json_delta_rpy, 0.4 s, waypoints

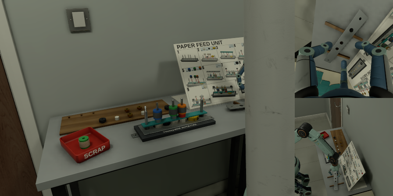R 403 -303 92, -1 0 -100, 99 -12 -1, 66, tips 0 -41 146, 35 21 146, -35 20 146. Base. Camera -199 371 357, 89 -31 -34, -36 -93 -7

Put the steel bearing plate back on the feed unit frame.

{"arm": {"position": {"x": 0.0, "y": -17.1, "z": -46.3}, "rotation": {"roll": -0.4, "pitch": -0.1, "yaw": -5.8}, "grip": 0.47, "thumb": {"thumb_x": 0.0, "thumb_y": -0.1, "thumb_z": -0.2}, "index": {"index_x": 0.3, "index_y": 0.1, "index_z": -0.2}, "middle": {"middle_x": -0.8, "middle_y": 0.1, "middle_z": -0.2}}, "base": {"forward": -0.1, "left": 0.0, "turn_left": 0.0}}
